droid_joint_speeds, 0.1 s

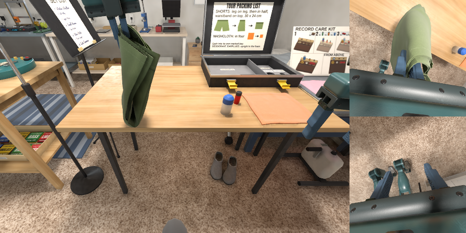R joints 93 73 -62 120 -72 115 -118, 340 -320 965, 0 1 -100, -18 -98 -1, 68. L joints 126 22 -98 66 110 -97 60, 548 132 1092, 24 -2 -97, 26 -96 9, 8. Torso joints 247. Base. Head 0 38. Camera 116 0 1187, 79 0 -62, 0 -100 0

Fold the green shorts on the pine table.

[0.00, -0.01, 0.00, 0.00, 0.00, 0.00, 0.01, 0.38, 0.03, 0.06, -0.02, 0.14, -0.06, 0.10, 0.68, 0.96, 0.000, 0.000, 0.000, 0.00, 0.00, 0.00]
